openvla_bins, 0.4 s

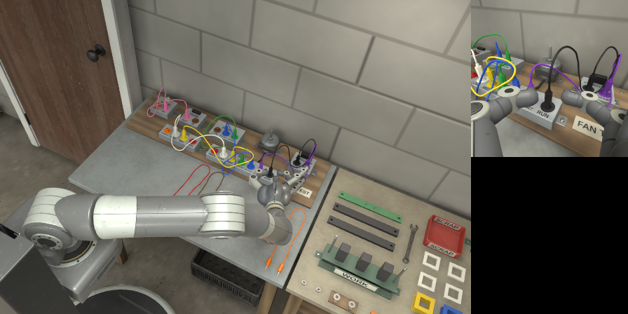R 134 51 1498, 3 -64 76, 100 6 2, 30, tips 0 -28 157, 30 119 162, 0 26 161, -30 117 163. Base. Camera 1289, 6 -64 -77

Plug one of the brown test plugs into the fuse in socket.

62 148 85 109 152 116 52 128 128 128 128 129 128 128 128 128 128 129 127 128 128 128
